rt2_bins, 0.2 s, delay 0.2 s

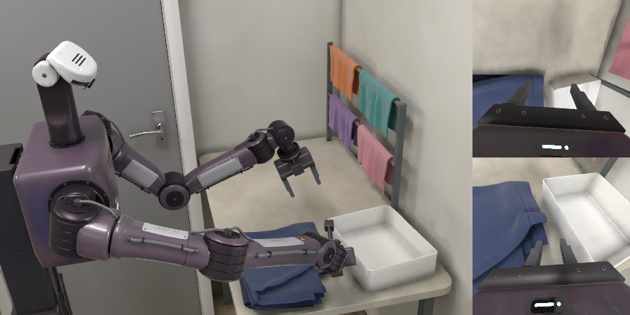R 705 -4 69, 32 68 -66, 95 -24 21, 35. L 684 249 172, 34 0 -94, 94 1 34, 80. Base. Camera 279 -1178 1081, 12 87 -47, 98 -17 -7

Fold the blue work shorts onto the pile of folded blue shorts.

0 128 129 127 128 128 128 174 128 128 128 128 128 128 70 128 128 128
